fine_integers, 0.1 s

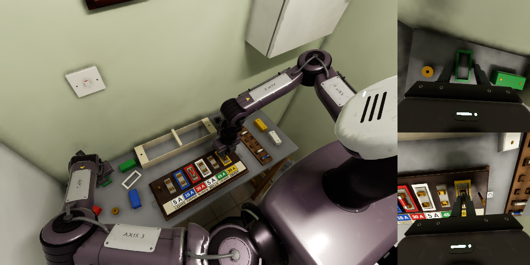R 406 -40 923, 0 0 -100, 1 -100 0, 9. L 599 466 874, 35 5 -94, 16 -99 0, 51. Base. Camera 83 298 1734, 48 -30 -82, -51 -86 2
40555,-3953,92251,31406,131,-8,884,59878,46559,87407,-30550,-2487,-5595,5085,0,0,0

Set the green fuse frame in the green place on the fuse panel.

40540,-3931,91788,31434,134,50,0,59850,46481,86663,-30503,-2333,-5631,3485,-3,-9,2
